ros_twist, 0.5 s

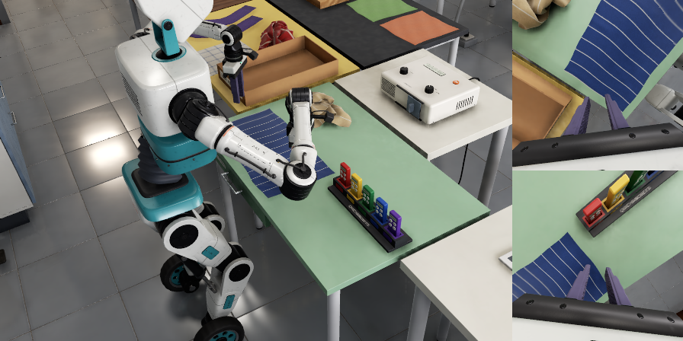R 367 -233 850, -1 0 -100, -72 -69 1, 36. L 370 256 851, -1 0 -100, -73 -68 1, 36. Base. Camera -290 -1417 1999, 29 70 -65, 89 -45 -9

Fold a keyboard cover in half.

right_twist: {linear: {x: 0.013, y: 0.073, z: -0.092}, angular: {x: 0.01, y: -0.02, z: -1.30}}
right_gripper: {position: 0.036}
left_twist: {linear: {x: 0.018, y: -0.028, z: -0.093}, angular: {x: -0.01, y: -0.01, z: -1.29}}
left_gripper: {position: 0.036}
cmd_vel: {linear: {x: 0.000, y: 0.000}, angular: {z: 0.000}}
